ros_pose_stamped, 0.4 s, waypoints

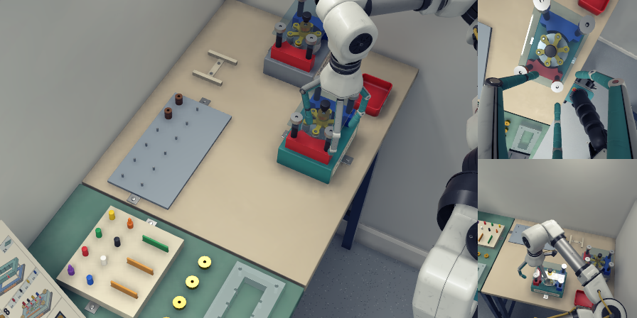R 392 -242 143, 0 0 -100, -100 4 0, 89, tips 0 -51 199, 44 25 200, -44 25 199. Base. Camera 48 793 1439, 29 -53 -80, -85 -52 4
pose: {position: {x: 0.3920, y: -0.2419, z: 0.1434}, orientation: {x: 0.693, y: -0.721, z: 0.000, w: 0.001}}
gripper: {position: 0.0885}
thumb: {thumb_x: 0.0000, thumb_y: -0.0512, thumb_z: 0.1992}
index: {index_x: 0.0437, index_y: 0.0250, index_z: 0.1995}
middle: {middle_x: -0.0436, middle_y: 0.0254, middle_z: 0.1992}
base: {forward: 0.0000, left: 0.0000, turn_left: 0.000}

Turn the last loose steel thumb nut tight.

pose: {position: {x: 0.3921, y: -0.2425, z: 0.1598}, orientation: {x: 0.693, y: -0.721, z: 0.000, w: 0.001}}
gripper: {position: 0.0900}
thumb: {thumb_x: 0.0000, thumb_y: -0.0515, thumb_z: 0.1991}
index: {index_x: 0.0443, index_y: 0.0255, index_z: 0.1995}
middle: {middle_x: -0.0443, middle_y: 0.0259, middle_z: 0.1992}
base: {forward: 0.0000, left: 0.0001, turn_left: 0.000}
